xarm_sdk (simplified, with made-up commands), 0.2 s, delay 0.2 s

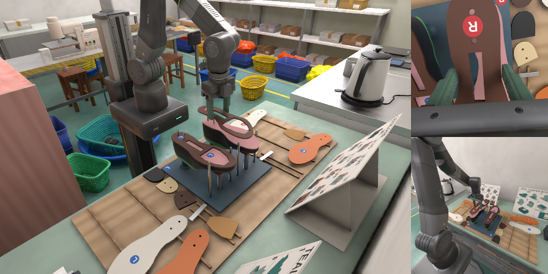R 464 10 213, 0 -1 -100, 10 99 -1, 61. Base. Camera 997 -575 650, -59 58 -56, 71 70 -3
arm.set_servo_cartesian([464.0, 9.8, 212.7, -179.5, 0.2, 174.1])
arm.set_gripper_position(474)
base.move(0.0, 0.0, 0.0)

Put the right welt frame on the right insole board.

arm.set_servo_cartesian([470.3, 32.8, 205.8, -179.9, 0.2, 179.2])
arm.set_gripper_position(464)
base.move(-0.1, 0.1, 0.0)
